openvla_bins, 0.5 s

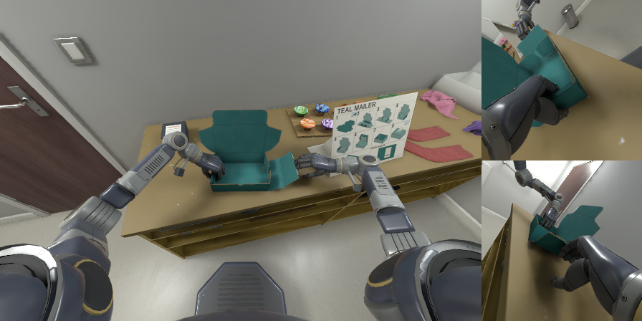R 258 53 695, -59 39 70, -77 -53 -36, 46, tips 15 15 125, 21 76 125, 4 76 125, -13 77 122, -27 79 109. L -114 78 707, 0 63 78, -100 0 0, 5, tips 13 -35 124, 21 -54 123, 4 -56 124, -12 -59 120, -27 -57 109. Base. Head -1 51. Camera 1417, 0 -63 -78

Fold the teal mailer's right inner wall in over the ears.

78 109 104 128 128 128 118 128 130 128 128 128 128 128 128 128 128 128 128 128 128 128 128 128 128 128 128 128 0 128 128 128 128 128 128 128 128 128 128 128 128 128 128 128 128 128 128 128 128
